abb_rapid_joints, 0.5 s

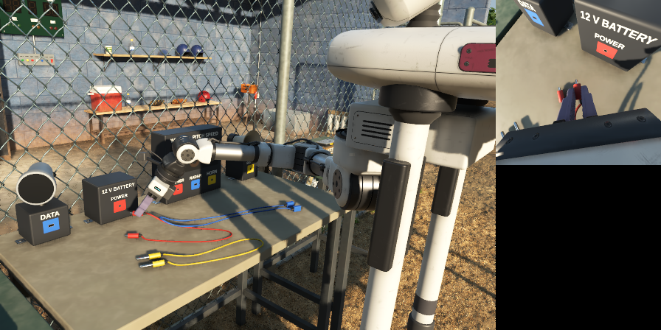R joints 44 83 -86 107 72 -63 21, 810 170 62, 41 40 -82, 70 -72 0, 13. Torso joints 571. Base. Camera -82 725 500, 64 -72 -28, -74 -67 4
MoveAbsJ [43.8,82.9,-85.7,107.1,72.5,-63.0,21.0], vmax, fine, tool0;
g_MoveTo 12.6;
Set_torso [571.1];
Set_base [0.0,0.0,0.0];

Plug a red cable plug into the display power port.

MoveAbsJ [51.6,87.5,-82.6,109.1,67.5,-70.6,41.4], vmax, fine, tool0;
g_MoveTo 0.0;
Set_torso [569.6];
